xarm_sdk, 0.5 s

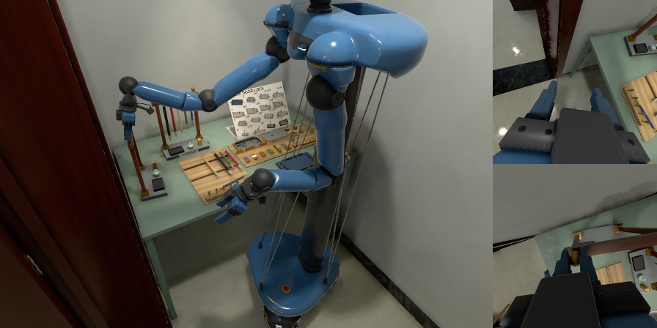R 749 -212 1172, 25 4 -97, 13 -99 0, 20. L 420 221 1064, 62 -23 -75, -23 -97 11, 62. Base. Camera 490 962 1851, -17 -77 -61, -97 23 -1
right.set_servo_cartesian([749.4, -211.6, 1172.3, -180.0, -14.9, 7.7])
right.set_gripper_position(176)
left.set_servo_cartesian([420.5, 221.4, 1063.5, 171.5, -41.0, -7.6])
left.set_gripper_position(558)
base.move(0.0, 0.0, 0.0)

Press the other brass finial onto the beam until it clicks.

right.set_servo_cartesian([749.4, -211.0, 1152.1, -180.0, -14.9, 7.7])
right.set_gripper_position(4)
left.set_servo_cartesian([420.5, 221.6, 1063.5, 171.5, -41.0, -7.6])
left.set_gripper_position(554)
base.move(0.0, 0.1, 0.0)
